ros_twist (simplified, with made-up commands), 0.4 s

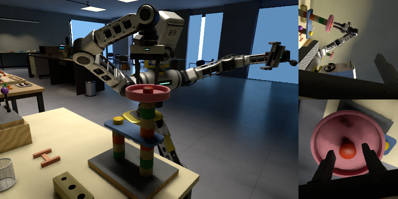R 365 -309 416, 0 0 -100, -66 -75 0, 52. L 480 343 499, -1 -100 2, 14 2 99, 110. Base. Camera 873 -683 533, -77 58 -28, 60 80 2

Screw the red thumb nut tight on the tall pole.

right_twist: {linear: {x: 0.075, y: -0.207, z: 0.013}, angular: {x: 0.00, y: 0.00, z: 0.00}}
right_gripper: {position: 0.052}
left_twist: {linear: {x: 0.000, y: 0.000, z: 0.000}, angular: {x: 0.00, y: 0.00, z: 0.00}}
left_gripper: {position: 0.110}
cmd_vel: {linear: {x: 0.000, y: 0.000}, angular: {z: 0.000}}
